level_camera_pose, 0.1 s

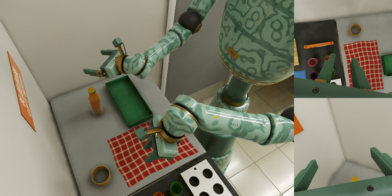R -197 600 647, -86 30 42, 43 -1 90, 110. L 12 613 270, -39 92 -5, -12 0 99, 32. Base. Camera 1026, 1 79 61, 100 -1 0
R451650412414530542543499590110 L503653317461592495488500599032 B500500500

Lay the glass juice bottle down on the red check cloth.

L503653318 B505507491
